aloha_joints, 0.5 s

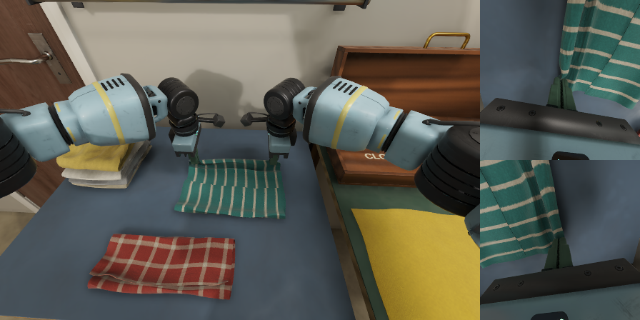R joints 117 12 -92 62 84 -82 -40, 642 -73 812, 8 0 -100, 100 1 8, 2. L joints 118 25 -94 72 85 -80 -42, 636 161 810, 9 0 -100, -100 -1 -9, 2. Torso joints 341. Base. Head 3 46. Camera 216 4 1243, 70 4 -72, 5 -100 0
[2.066, 0.436, -1.648, 1.260, 1.489, -1.398, -0.726, 0.02, 2.044, 0.201, -1.606, 1.077, 1.460, -1.438, -0.690, 0.02, 0.341, 0.000, 0.000, 0.000, 0.051, 0.797]

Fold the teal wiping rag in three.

[2.111, 0.554, -1.652, 1.550, 1.372, -1.367, -0.538, 0.02, 2.094, 0.333, -1.611, 1.421, 1.354, -1.421, -0.469, 0.00, 0.341, 0.000, 0.000, 0.000, 0.051, 0.797]
